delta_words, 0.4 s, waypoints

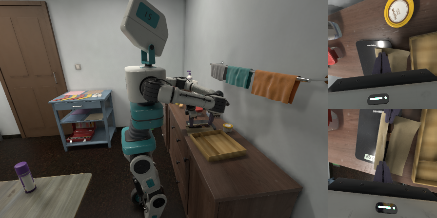R 203 536 1087, 10 94 32, 13 31 -94, 2. L 354 536 1108, -4 95 31, 13 31 -94, 2. Base. Camera 588, -1 35 94, 100 2 0

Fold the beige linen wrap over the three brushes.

R near 1 tipnear 3 open 3 L down 1 tipnear 3 close 2 B500500500
